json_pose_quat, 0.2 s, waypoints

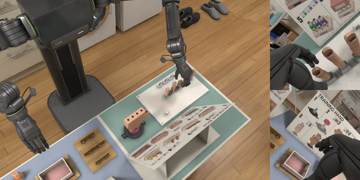R 480 -339 1045, 0 0 -100, 100 0 0, 81, tips 13 -10 103, 18 89 104, 3 90 105, -11 90 102, -24 88 86. L 550 349 870, 0 0 -100, -100 0 0, 42, tips 13 -12 105, 20 -66 106, 6 -66 106, -8 -34 55, -18 -33 50. Base. Camera 921 -295 1880, -39 36 -85, 62 78 4
{"right": {"position": [0.480, -0.339, 1.045], "rotation": [0.001, -0.707, -0.707, 0.001], "gripper": 0.081, "thumb": [0.013, -0.010, 0.103], "index": [0.018, 0.089, 0.104], "middle": [0.003, 0.090, 0.105], "ring": [-0.011, 0.090, 0.102], "little": [-0.024, 0.088, 0.086]}, "left": {"position": [0.550, 0.349, 0.870], "rotation": [0.001, -0.706, 0.708, 0.000], "gripper": 0.042, "thumb": [0.013, -0.012, 0.105], "index": [0.020, -0.066, 0.106], "middle": [0.006, -0.066, 0.106], "ring": [-0.008, -0.034, 0.055], "little": [-0.018, -0.033, 0.050]}, "base": [0.000, 0.000, 0.000]}

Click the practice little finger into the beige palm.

{"left": {"gripper": 0.035, "thumb": [0.013, -0.016, 0.105], "index": [0.020, -0.062, 0.106], "middle": [0.006, -0.061, 0.106]}}
